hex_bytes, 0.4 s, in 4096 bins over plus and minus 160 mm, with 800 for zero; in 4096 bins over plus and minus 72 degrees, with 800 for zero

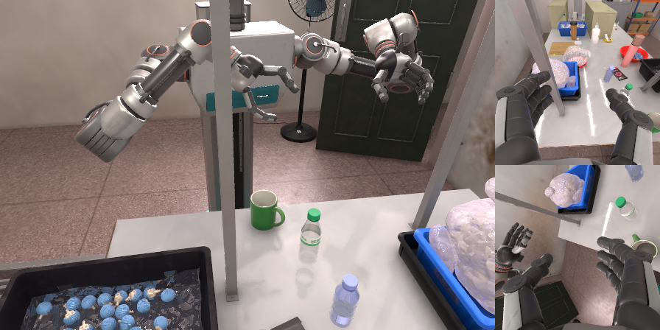R 81 346 777, 77 61 -19, -64 68 -36, 69, tips 0 -49 145, 23 38 147, 0 38 147, -23 38 147. L 408 341 819, 8 40 -91, -100 7 -6, 87, tips 0 56 145, 23 -49 147, 0 -49 147, -23 -49 147. Base. Camera 1475, 0 57 83, 100 0 0

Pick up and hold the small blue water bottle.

7468798C37367EEB338CB8008177FC8007FC8008007FC8008007FC8006C49FAC1175A8648195DE8007FB8018008037FE8008037FE8008037FE800800800
